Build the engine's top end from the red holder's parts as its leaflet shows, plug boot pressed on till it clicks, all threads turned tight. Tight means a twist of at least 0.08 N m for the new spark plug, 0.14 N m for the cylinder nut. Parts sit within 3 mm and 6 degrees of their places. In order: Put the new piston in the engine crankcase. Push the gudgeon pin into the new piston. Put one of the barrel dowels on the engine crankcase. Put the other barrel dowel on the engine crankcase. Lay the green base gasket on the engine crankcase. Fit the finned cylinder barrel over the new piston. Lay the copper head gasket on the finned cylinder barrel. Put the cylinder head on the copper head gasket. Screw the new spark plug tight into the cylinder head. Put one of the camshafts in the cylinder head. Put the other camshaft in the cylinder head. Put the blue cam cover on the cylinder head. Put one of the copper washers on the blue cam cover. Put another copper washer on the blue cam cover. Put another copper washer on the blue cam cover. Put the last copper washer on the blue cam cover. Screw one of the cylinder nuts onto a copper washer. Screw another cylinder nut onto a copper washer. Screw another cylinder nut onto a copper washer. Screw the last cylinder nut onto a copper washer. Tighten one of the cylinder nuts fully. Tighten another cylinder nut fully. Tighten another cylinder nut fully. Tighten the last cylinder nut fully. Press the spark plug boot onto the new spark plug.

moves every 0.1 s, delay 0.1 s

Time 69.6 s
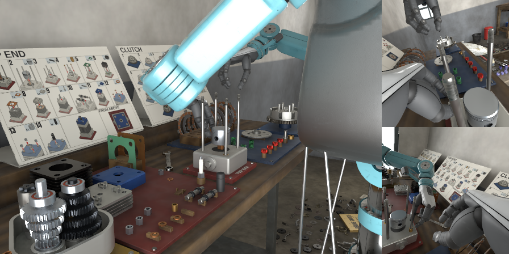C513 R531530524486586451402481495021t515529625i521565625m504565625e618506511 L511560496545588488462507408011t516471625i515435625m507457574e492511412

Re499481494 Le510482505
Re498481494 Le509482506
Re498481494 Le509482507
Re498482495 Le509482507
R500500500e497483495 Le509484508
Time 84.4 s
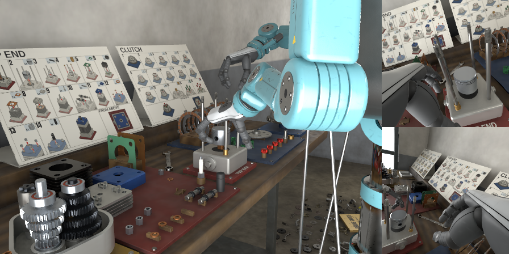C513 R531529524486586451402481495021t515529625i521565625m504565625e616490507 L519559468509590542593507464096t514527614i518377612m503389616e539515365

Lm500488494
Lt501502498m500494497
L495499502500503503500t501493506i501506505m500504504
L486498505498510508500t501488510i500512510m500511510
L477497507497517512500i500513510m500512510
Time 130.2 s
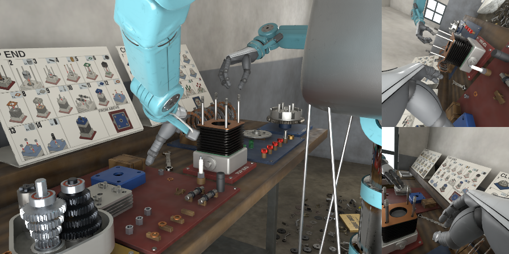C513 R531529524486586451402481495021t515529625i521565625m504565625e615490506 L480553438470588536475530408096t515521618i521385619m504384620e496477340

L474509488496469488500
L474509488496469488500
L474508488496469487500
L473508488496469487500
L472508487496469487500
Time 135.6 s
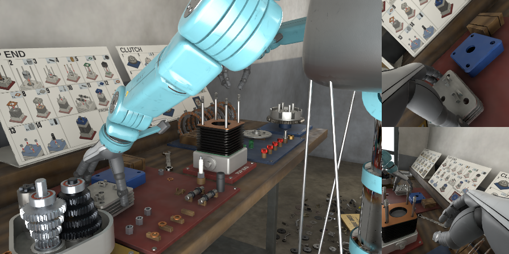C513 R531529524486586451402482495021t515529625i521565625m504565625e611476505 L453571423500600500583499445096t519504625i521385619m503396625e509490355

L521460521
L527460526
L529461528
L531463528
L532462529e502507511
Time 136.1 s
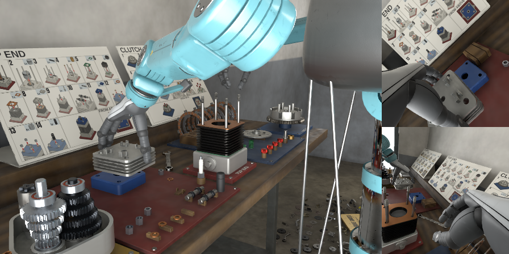C513 R531529524486586451402482495021t515529625i521565625m504565625e611476505 L467551436500600500583500445096t519504625i521385619m503396626e513492354

L531463529e501508515
L531463529e502509521
L531463529e502510525
L531463529
L531463529
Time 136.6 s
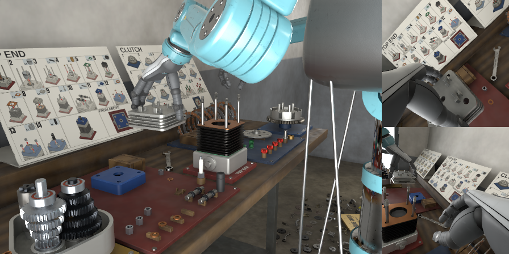C513 R531529524486586451402482495021t515529625i521565625m504565625e611476505 L483532451500600500583500445096t519504625i521385619m503396626e514497366

L532464529
L533468530
L535474532
L538486535
L539498536
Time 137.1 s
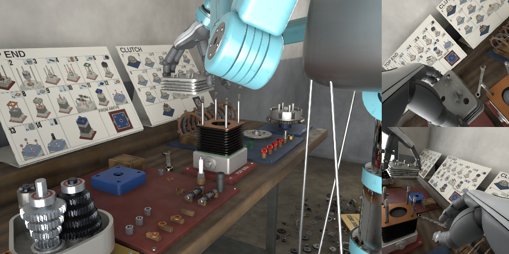C513 R531529524486586451402482495021t515529625i521565625m504565625e611476505 L502518468500600500583500445096t519504625i521385619m503396626e519502389

L537507534e518503532
L533510530e517501526
L527510524e515501520
L521507518
L511503509
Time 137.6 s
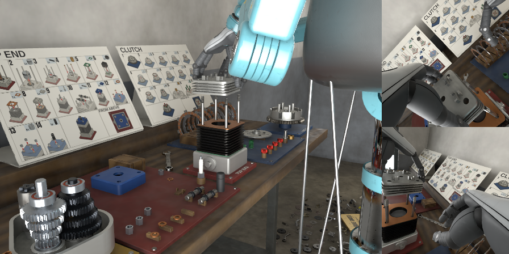C513 R531529524486586451402481495021t515529625i521565625m504565625e611476505 L518523483500600499583500445096t519504625i521385619m503396626e528503402

L504499503
L500498500
hold
hold
L500499498500503500500
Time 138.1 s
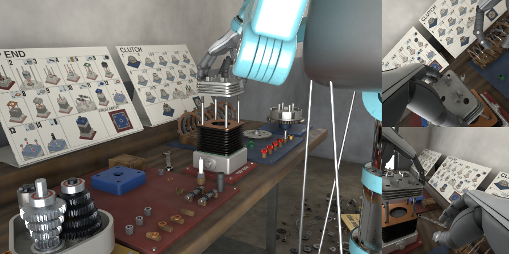C513 R531529524486586451402482495021t515529625i521565625m504565625e611476505 L519524484500600500583500445096t519504625i521385619m503396626e528503403

L500501497500506500500
L499502497500505500500
L500502499
L500502500
L500503500
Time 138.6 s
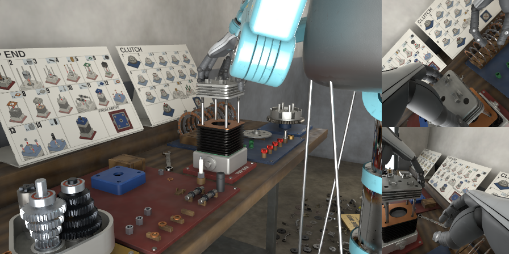C513 R531529524486586451402482495021t515529625i521565625m504565625e611476505 L519525483500600500580500440096t519504625i521385619m503396626e527503400

L500501500
hold
hold
L500504500
L500510500
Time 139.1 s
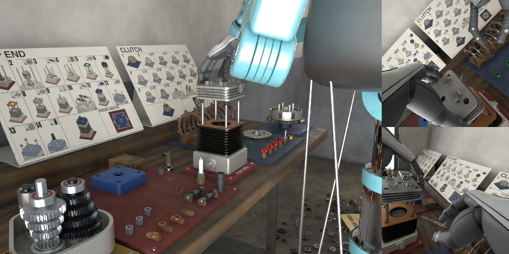C513 R531529524486586451402481495021t515529625i521565625m504565625e611476505 L519527483500600500580500440096t519504625i521385619m503396626e527503400

L500516499e493499494
L500518500e488498495
L500520500e492499495
L501520500e498500495
L501517500e496499496
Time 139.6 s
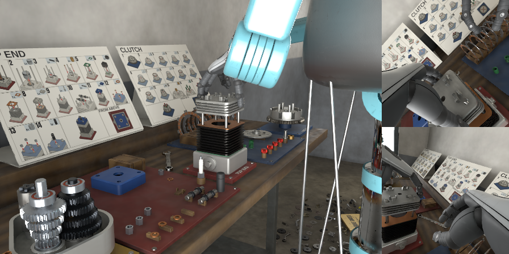C513 R531529524486586451402482495021t515529625i521565625m504565625e611476505 L519538483500600500580500440096t519504625i521385619m503396626e524503397

L500515500e496499497
L499511500e498500498
L500508499
L501503500
hold
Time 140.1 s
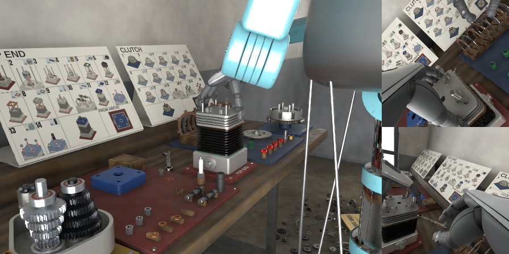C513 R531529524486586451402481495021t515529625i521565625m504565625e611476505 L519544483500600500580500440096t519504625i521385619m503396626e524503396

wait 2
L500500500t499490502m501513501
L500499500t500499500m500500501
Lt500501500i500499499m500499500
L500497500i500498499m500499500
L500487499t500501500i500497498m500499499
L500479499t500502499i500496497m500498498
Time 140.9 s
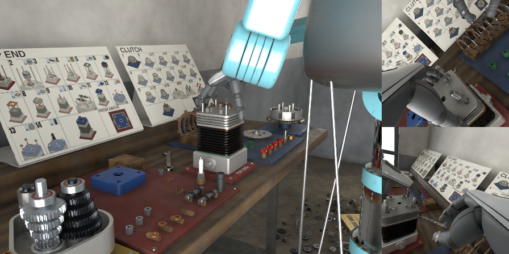C513 R531529524486586451402481495021t515529625i521565625m504565625e611476505 L519543483500600500580500440096t519506625i521384619m503393626e524503397

L500484500t499511495i500492494m501491494
L500494500t498515493i500495496
Lt497513494i500498498
Li500503502
Li500504503
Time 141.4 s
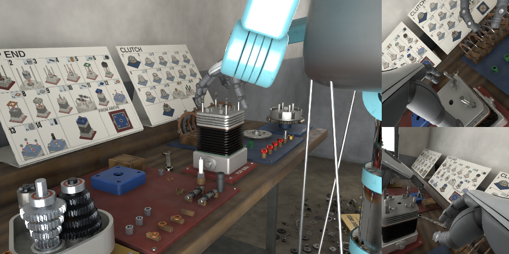C513 R531529524486586451402481495021t515529625i521565625m504565625e611476505 L519537483500600500580500440096t516520620i522378614m504384620e523502397

Lt499501498i499504503
Lt500499500i499504503m500507502
Lt500496503i497506505m500534499
Lt500493504i495510506m501559482
Lt501492504i495511505m502560463
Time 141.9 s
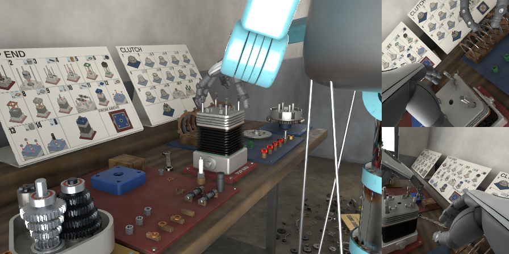C513 R531529524486586451402481495021t515529625i521565625m504565625e611476505 L519538483500600500580500440096t515520619i519384619m504405621e523502397

Lt500493503m502539456
hold
hold
hold
hold
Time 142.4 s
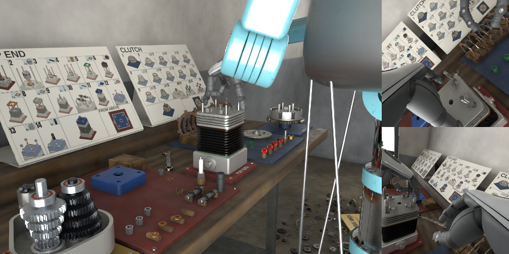C513 R531529524486586451402481495021t515529625i521565625m504565625e611476505 L519538483500600500580500440072t515512623i515394623m506457574e523502397

hold
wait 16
L499489498t500498501i500508502
L497477494t500493501i500515502
L491472484500499500500t500489501i500518502
L486474474500498500500t500488501i500514501
